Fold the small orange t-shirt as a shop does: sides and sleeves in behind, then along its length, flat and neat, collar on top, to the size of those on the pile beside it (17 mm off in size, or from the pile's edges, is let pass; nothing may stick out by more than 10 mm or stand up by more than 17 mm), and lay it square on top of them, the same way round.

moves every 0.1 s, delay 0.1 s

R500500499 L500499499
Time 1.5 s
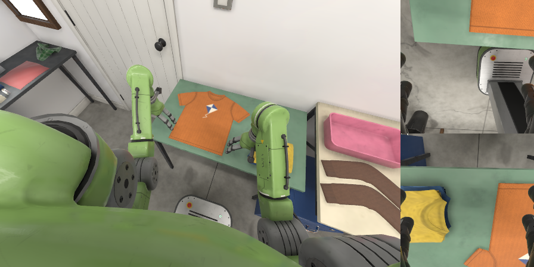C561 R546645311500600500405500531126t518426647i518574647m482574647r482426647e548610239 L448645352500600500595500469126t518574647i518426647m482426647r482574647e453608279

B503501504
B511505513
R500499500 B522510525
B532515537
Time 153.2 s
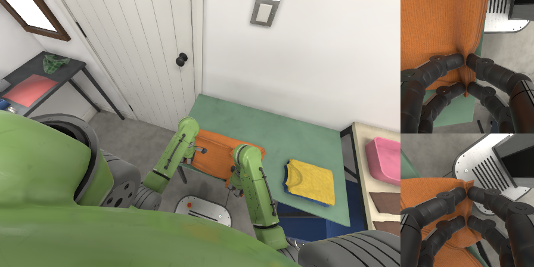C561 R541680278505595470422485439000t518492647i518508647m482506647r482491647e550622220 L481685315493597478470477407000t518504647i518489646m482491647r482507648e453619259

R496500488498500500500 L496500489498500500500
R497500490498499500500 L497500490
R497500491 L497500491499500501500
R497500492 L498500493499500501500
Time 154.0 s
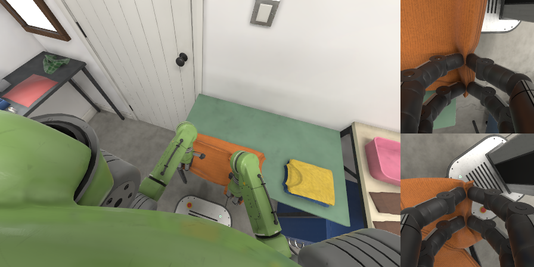C561 R539680271505594468423483439000t518492647i518508647m482506647r482491647e552621216 L479686309492597475471474408000t518504647i518489646m482491647r482507648e451618255

hold
hold
hold
R500500500 L500500501
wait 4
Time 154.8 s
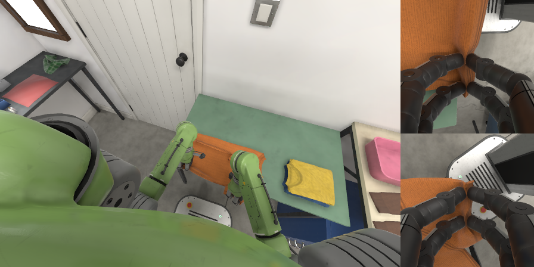C561 R539680271505594468423483439000t518492647i518508647m482506647r482491647e552621217 L479686310492597475471474408000t518504647i518489646m482491647r482507648e451618256

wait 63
R500497502501499500500 L500499500
R501494503502497499500 L500498501
R501493504503496499500 L501498502499500500500
R501492506503496499500 L501498503
R502491507504495498500 L501497503499500500500
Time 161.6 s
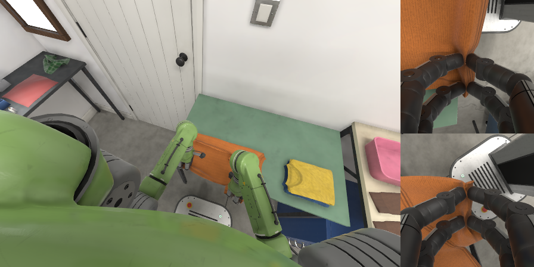C561 R539677273508595471425486435000t518492647i518508647m482506647r482491647e552620217 L480685311492596475471474408000t518504647i518489646m482491647r482507648e452618257

R502491507504495498500 L501497503499500501500
R502490507505494498500 L501497504499500501500
R502490508505493498500 L502497505499500500500
R503490510505493498500 L502497505498500500500
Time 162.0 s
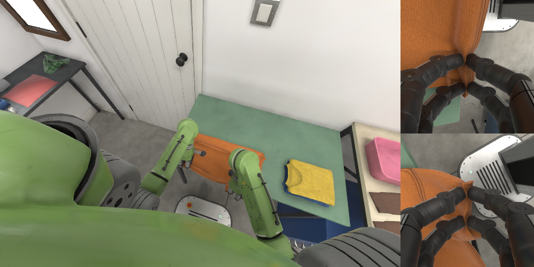C561 R540673277513597478431493428000t518492647i518508647m482506647r482491647e553619216 L480684312491596473471472409000t518504647i518489646m482491647r482507648e453617260

R504490511506493498500 L501497505
R504491512505492498500 L501497505499500501500
R504492513504491498500 L502497505499500501500
R504492514502491498500 L502496506499500500500
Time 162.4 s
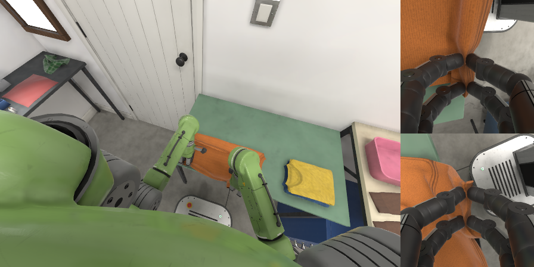C561 R542669282517598487439500421000t519492647i518508647m482506647r482491647e553618217 L481683314491595471471470409000t518504647i518489646m482491647r482507648e455617263

R504493515499490499500 L502497507499500500500
R505493517498489499500 L502497507499500500500
R506493519498488498500 L503497508499500500500
R506494520497488498500 L502497508498500501500
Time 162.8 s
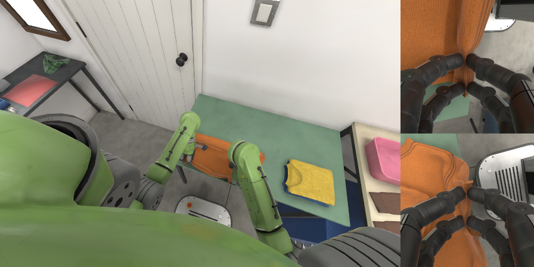C561 R544666290521597489453501412000t519492647i518508647m482506647r482491647e551616224 L482681318490595469471468410000t518504647i518489646m482491647r482507648e456616267

R506496519497489499500 L502498508
R506498519497488500500 L503499507499500500500
R505499519496488500500 L502499506499500500500
R506501519494489501500 L502499506499500500500
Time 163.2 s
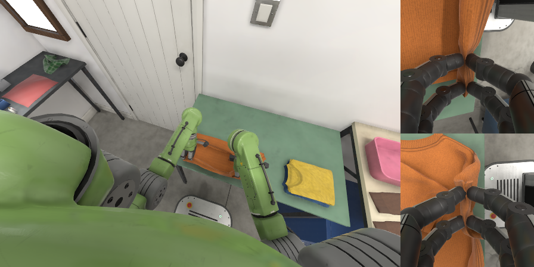C561 R547665298524596488469495405000t519492647i518508647m482506647r482491647e548614232 L483681321490594467471466411000t518504647i518489646m482491647r482507648e458615272

R506502519492489502500 L502500506499500500500
R506504519492489502500 L502501507499500501500
R505505519493489502500 L502501507498500501500e504502510
R505507518493489502500 L502501505e504503510
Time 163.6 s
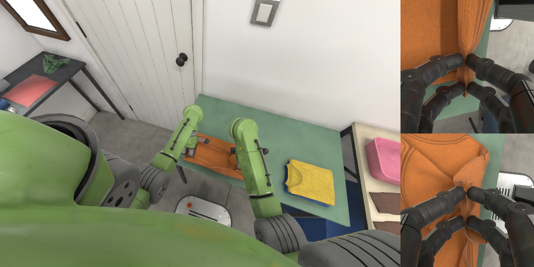C561 R550666307524595480486483403000t519492647i518508647m482505647r482491647e546611245 L484681324489593465472464411000t518504647i518489646m482491647r482507648e460615276

R505507516493489502500 L502500505499500500500
R505507514493490502500 L502500504499500500500
R504507512494492503500 L501501504499500500500
R503508510495493504500 L501502504499500501500
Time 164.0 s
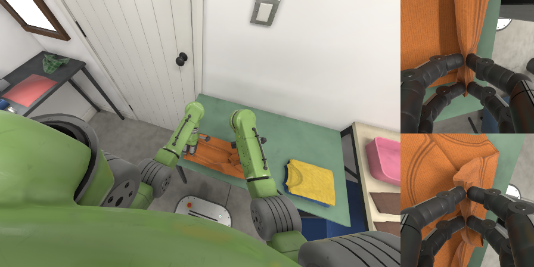C561 R552670313525593472501471404000t519492647i518508647m482505647r482491647e546609255 L485681326489592463472462412000t518504647i518489646m482491647r482507648e462615279

R503509509496494505500 L501502503499500501500e504496508
R504509509497495506500 L502501503499500500500e503495507
R503509508497495506500 L502502503
R503509507497495505500 L501502503
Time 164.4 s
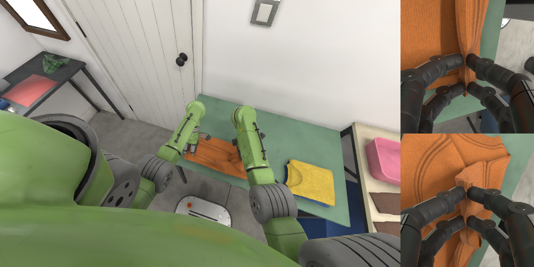C561 R553674318520593468512465407000t519492647i518508647m482505647r482491647e546610262 L485682328488592462472460413000t518504647i518489646m482491647r482507648e463614282

R502509507497496505500 L500502502499500500500
R502509505498496505500 L501502501
R502509504498496504500 L501502501
R501508503498497503500 L501502501
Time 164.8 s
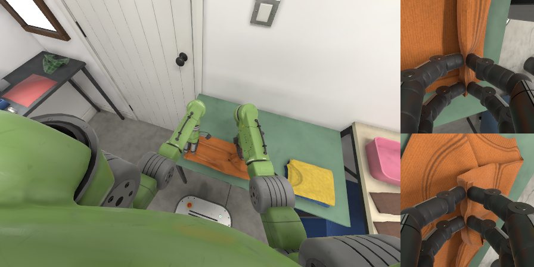C561 R554678320515592464521462410000t519492647i518508647m482505647r482491647e547611267 L486684329488591461472459413000t518504647i518489646m482491647r482507648e463614284

R501507503498498503500 L501501501500500500500
R501507502498498503500 L500501501
R501506502499498503500 L500501500499500501500
R501503501500498502500 L500501500
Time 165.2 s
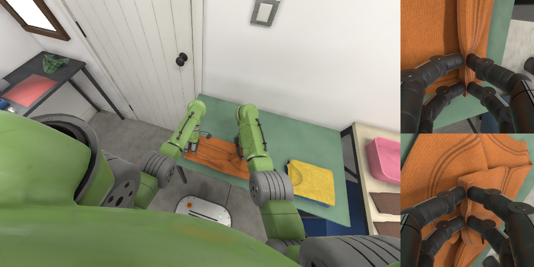C561 R555682322513591461526459412000t519492647i518508647m482505647r482491647e548611270 L486684330488591460472458413000t518504647i518489646m482491647r482507648e464614285

hold
L500499499
hold
hold
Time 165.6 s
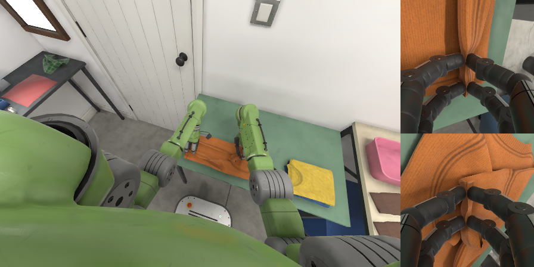C561 R555682322512592462527460413000t519492647i518508647m482505647r482491647e548612270 L486685330487591460473458414000t518504647i518489646m482491647r482507648e464614285

hold
hold
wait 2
R499499500 L500499500502500499500i500539474
R499499502501500500500t499522487i500468479m500470480r500532480 L501498501503500499500t500481488i500529483m500529482r500471481
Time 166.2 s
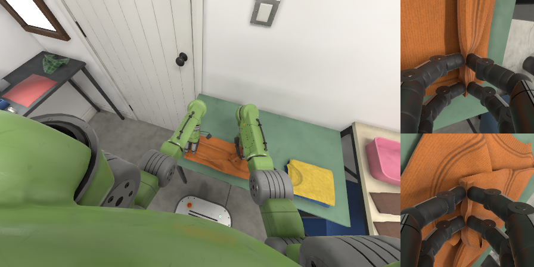C561 R555682322512592462527460413000t519492647i518508647m482505647r482491647e548612270 L486685330487591460472458414000t518504647i518489646m482491647r482507648e464615285

R499498503502500500500t499505495i500490492m500492493r500511492 L501498502503500499500t500509498i500500497m500499496r500501496
R499498503502500501500t499489500i500510499m500512500r500491499 L501498502503500499500t500533500i500473500m500471500r500530499
R499498503t499486500i500515500m500517500r500487500 L500499501503500499500t500533501i500465501m500464501r500536500
R499499503501500501500t499485501i500517501m500518501r500485501 L500499501503500499500t500529500m500468501r500534500
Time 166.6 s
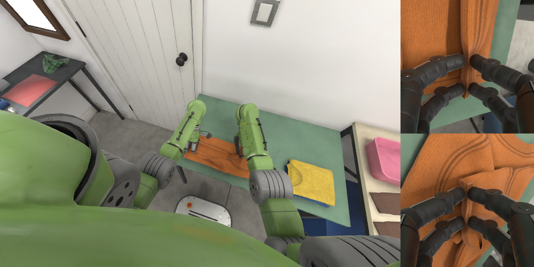C561 R554682324511592464528462412008t519487646i518511645m482510645r482488645e548612271 L486684331489593464472463412031t518525647i518478646m482478646r482521647e463615283

R499499502502500500500t500493501i500509501m500510501r500492501 L500498501503500499500t500512499i500486500m500485499r500515499
R499498502502500500500t500499500i500503500m500502500 L501498500504500499500m500496499
R499498502502500501500 L501498500504500499500
Ri500499500m500499500r500501500 L500498500504500499500m500501500
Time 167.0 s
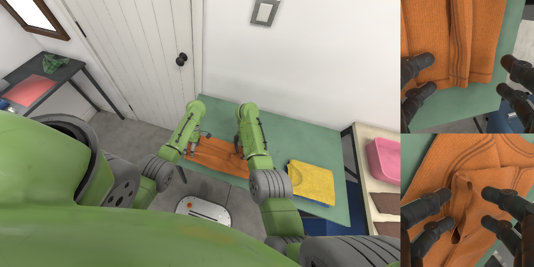C561 R554681326511593466528464411030t518477647i518523647m482523646r482477647e548612271 L487684332490595469471468410070t518543646i518457647m482456646r482543646e462616281

R500500501501500500500 L500499499504500499500
R500500501502500500500 L500499499504500499500
R499499501504500501500 L499499499504500498500
R499499500505500502500 L500498499505500498500
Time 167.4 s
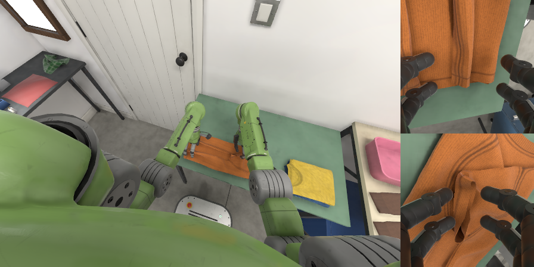C561 R554681327510594468528466410029t518477646i518522646m482523646r482478647e548613269 L487683333492596475471474408070t518543646i518457647m482457646r482543646e461617277

R500499499506500502500 L500498498505500499500
R500499499506500502500 L500499498505500499500
R500499499506500502500 L500499499504500498500
R500499500506500502500 L499499499504500498500
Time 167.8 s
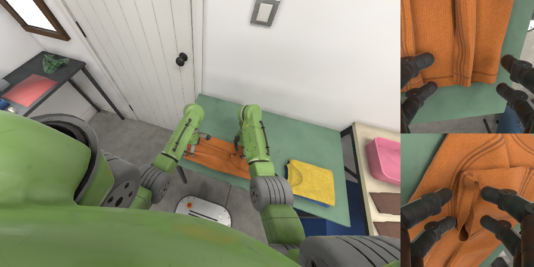C561 R554681327507597476529475408029t518477646i518522646m482523646r482478647e548615264 L487683333494598482470481406070t518543646i518457647m482457646r482543646e459619273

R500500500506500502500 L500499499505500499500
R500500500506500502500 L500499498505500499500
R500500499506500502500 L500499498504500499500
R500499499506500501500 L499499499504500499500
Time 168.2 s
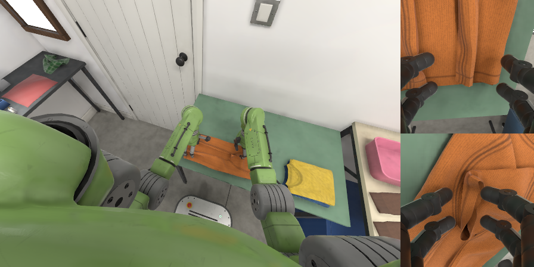C561 R554681328504599485529485406029t518477646i518522646m482523646r482478647e549618259 L487683333496599488470488405070t518543646i518457647m482457646r482543646e457620269

R500499498506500501500 L500499499505500498500
R500500498505500502500 L500499498505500498500
R500500499503500501500 L500499499
hold
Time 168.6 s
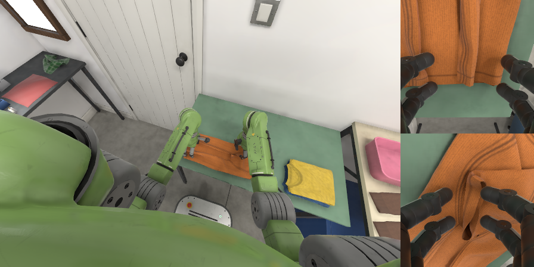C561 R554681328502600493530493405029t518477646i518522646m482523646r482478647e549620255 L487682333499600495470495405070t518543646i518457647m482457646r482543646e456621266

hold
hold
R500499497502500501500t500497500i500503500m500503500r500497500 L500500499502500500500
R500499495505501502500t500491500i500509500m500509500r500491500 L500500499504500499500
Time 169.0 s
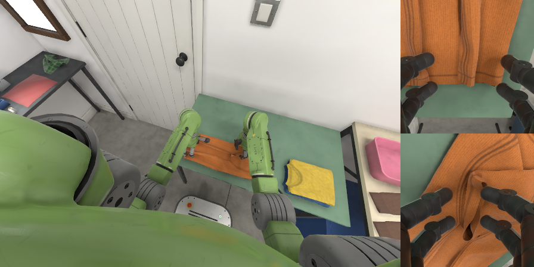C561 R553681328502600494530493405029t518477646i518522646m482523646r482478647e549620254 L487683333499600495470495405070t518543646i518457647m482457646r482543646e456621265

R500500494505501502500t500490500i500510500m500510500r500490500 L501500499505500498500
R500500494505500501500i500508500r500492500 L501500499505500499500
R500500495506500501500 L501500500505500499500
R501500496506501502500 L501501501505500498500
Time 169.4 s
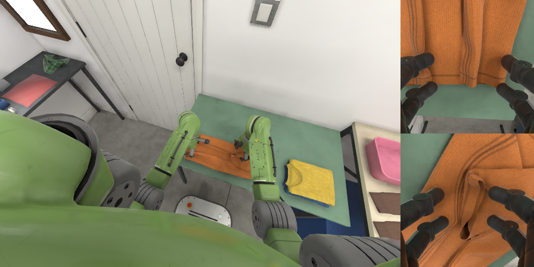C561 R553681326500600502529502404049t518467646i518532647m482532647r482468647e549622247 L487683334501600502470502405070t518543646i518457647m482457646r482543646e454622262

R501500496506501502500 L502501500505500498500
R500500496506500502500 L501501500506500498500
R500501496506501502500 L501500500506500498500
R500501497505501501500 L501501500505500499500
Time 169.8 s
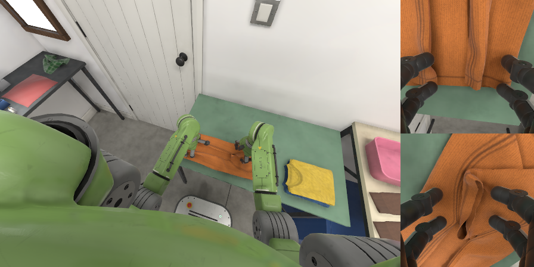C561 R554682325497599511528511405050t518467646i518533647m482533646r482467647e549624241 L488683334504599510470511405070t518543646i518457647m482457646r482543646e452623258

R500503497504501501500 L501500500504500499500
R501505497504501501500 L501501500504500499500
R501504498505501501500 L501501500505500498500
R500503499504501502500 L501501501504500498500
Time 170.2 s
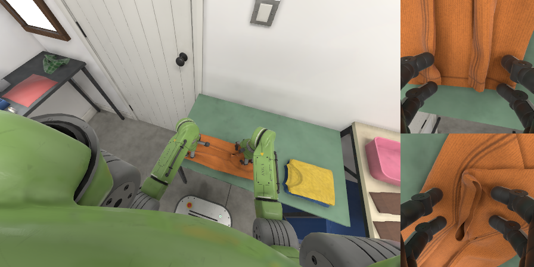C561 R554683325496598517526518405050t518467646i518533647m482533646r482467647e549626236 L489684335505598517470517406070t518543646i518457647m482457646r482543646e451624255

R500502499502500501500 L501500502503500499500
R500500500 L501500502
R500500501 L501500503
R499500502 L501500505
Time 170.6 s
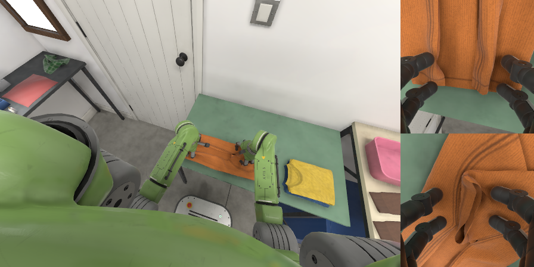C561 R554684325495598520526521406050t518467646i518533647m482533646r482467647e549626236 L489684336507598520470521407070t518543646i518457647m482457646r482543646e451624255

R499500503 L502500505
R499499504 L502499505
R498499505 L502499506
R498499505 L502499507
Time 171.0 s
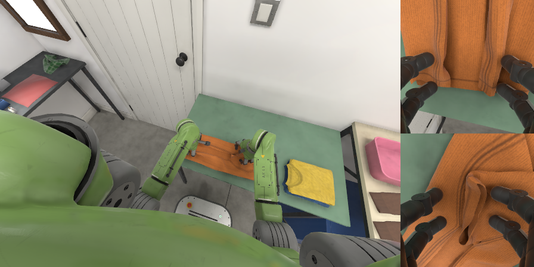C561 R553684327495598520526521406050t518467646i518533647m482533646r482467647e549626238 L490684339506598520470521407070t518543646i518457647m482457646r482543646e452625257

R498500506 L502500507
R498500506 L503499508
R497499507501500500500 L503500508
R497499508 L503499509
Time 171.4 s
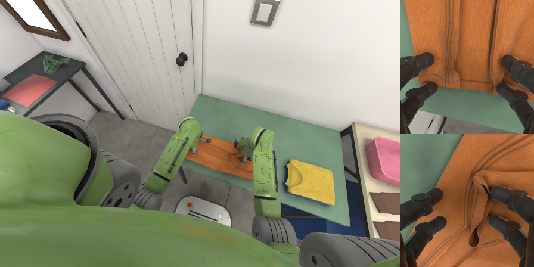C561 R553684330495598520526521406050t518467646i518533647m482533646r482467647e549626240 L491684342506598520470521407070t518543646i518457647m482457646r482543646e454625261

R497499508 L502499508
R498499508 L503499509
R498500508 L503500509
R497499509 L503499509
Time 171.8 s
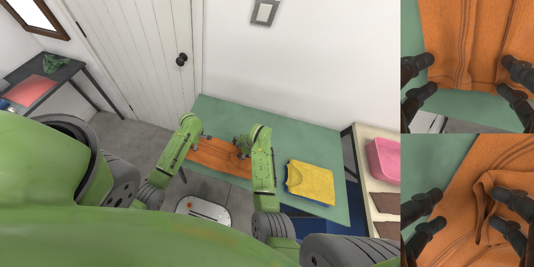C561 R552684333495598520526521406050t518467646i518533647m482533646r482467647e549626244 L492684346507598520470521407070t518543646i518457647m482457646r482543646e456625265

R497499508 L503499508
R497499508 L502499508
R497499508 L502499508
R497499508 L502500507
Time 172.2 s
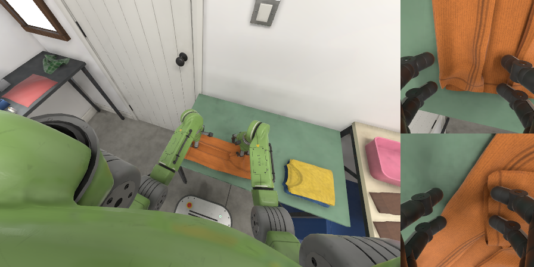C561 R550684338495598521526521406050t518467646i518533647m482533646r482467647e549626248 L494684351506598520470521407070t518543646i518457647m482457646r482543646e457625268

L502499504
hold
R500499499 L500499499
R500499499
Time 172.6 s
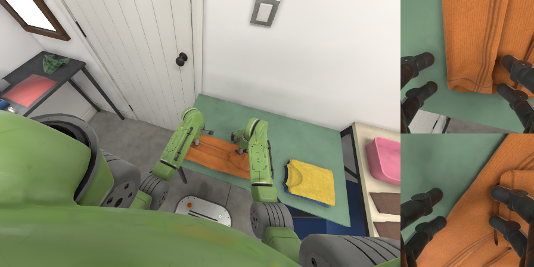C561 R550684339495598520526521406050t518467646i518533647m482533646r482467647e549626249 L494684352506598520470521407070t518543646i518457647m482457646r482543646e458625269

R500499499t500502500i500497500m500497500r500503500 L500499499500501500500t500497500i500503500m500503500r500497500
R500496499499503500500t500505500i500495500m500495500r500505500 L501496500499502501500t500491500i500508500m500509500r500491500
R500492500498506501500i500495500r500505500 L501492500499503501500t500488500i500512500m500512500r500488500
R499490500498507501500t500505500i500495500m500495500r500505500 L502489500499505501500t500488500i500512500m500512500r500488500
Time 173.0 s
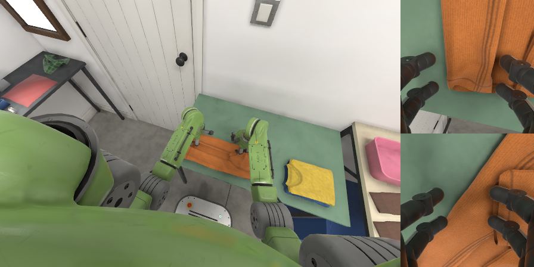C561 R550683339495598520523520405044t518470646i518530647m482530647r482470647e549625250 L494683352506598519468520407060t518537647i518461647m482462646r482538646e458625271

R500489499498507501500t500506499i500490498m500490498r500510498 L503488499498505501500t500499500i500502500m500502500r500499500
R500489499498508501500t500501500i500498500m500498500r500502500 L503488500498505502500t500492498i500512497m500512497r500488497
R500490499497508501500e500492506 L503489500498506502500t500498500i500503500m500502500r500498500e503498505
R499490499497508500500t500499501 L504490500498506502500t500496501i500504501m500503501r500496501e504500508
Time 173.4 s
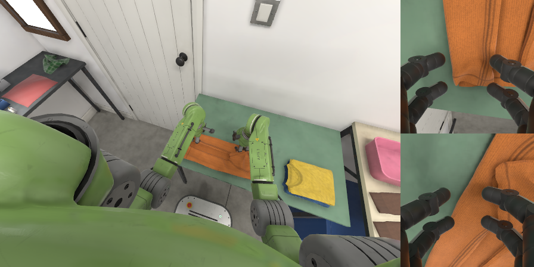C561 R550679339495598517511518402033t518474646i518524646m482524646r482476646e549623252 L496679352505599516461517410039t518528646i518473646m482473645r482527645e459623273

R499491499497509500500 L505491501498506502500t500493499i500510498m500510499r500491499e505499509
R500493499497511501500e500499504 L505492501498507502500t500482494i500526491m500526491r500475492e505496509
R499493499498513501500e500497505 L506492501498508501500t500501500i500498500m500498500r500501500e503497505
R499494498498515501500e500498502 L506494501498509501500r500509503e505496509
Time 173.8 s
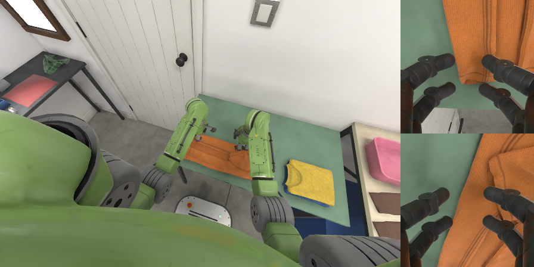C561 R550676339497599514496513401036t518474647i518526647m482526646r482474647e549622254 L498675353504599513451514414011t518515643i518489642m482489642r482512642e461623276

R499494497497515501500 L507494502498510501500
R499494496497515500500 L508494502498511501500
R499494497498515500500 L508494503498510502500
R499495496498515500500 L509495503498510502500
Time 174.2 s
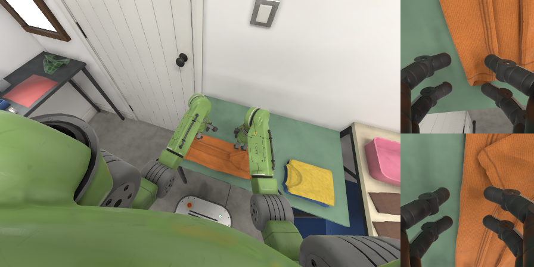C561 R549674338499599511473510404036t518474647i518526647m482526646r482474647e549622255 L501673354504599509438510422036t518526646i518474646m482474646r482525647e464621281

R498495495497515501500 L510494504498510501500
R498495494497515501500 L510495504498510501500
R498496494498515500500 L510496504498510501500
R498497494498515500500 L510496504498509501500
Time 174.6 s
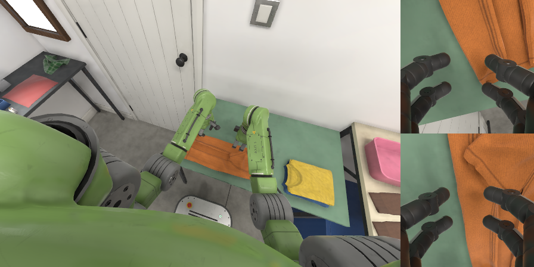C561 R549672336500600507452506413036t518474647i518526647m482526646r482474647e548621255 L505672356503600506427506432036t518526646i518474646m482474646r482526647e467619286

R497497494497514501500 L511496504498509501500
R498497494498513501500 L511497504499509501500
R498497494498513500500 L511497504499509501500
R498498493498512500500 L511498504499508501500
